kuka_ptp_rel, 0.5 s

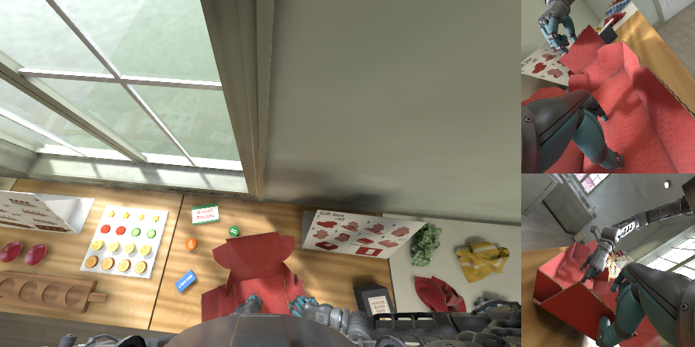R joints 4 66 -108 110 -123 -30 106, -3 -151 132, 31 34 -89, -5 94 34, 33, tips 15 14 109, 15 80 110, 6 43 74, -10 41 66. L joints -22 35 -82 91 -67 -33 58, -41 46 17, 16 6 -98, -37 93 -1, 46, tips 15 -2 124, 13 -82 125, 6 -43 73, -10 -40 65. Torso joints 675. Base. Head 0 69. Camera 216 0 963, 36 0 -93, 0 -100 0

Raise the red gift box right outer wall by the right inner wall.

R: PTP_REL {A1 -8.25, A2 -7.11, A3 6.96, A4 0.88, A5 11.76, A6 2.06, A7 -17.15}
R: GRIP(32.5)
R: SET_thumb({thumb_x 0.1, thumb_y -0.6, thumb_z 1.1})
L: PTP_REL {A1 0.01, A2 -0.04, A3 0.01, A4 -0.11, A5 -0.07, A6 0.04, A7 0.09}
L: GRIP(49.9)
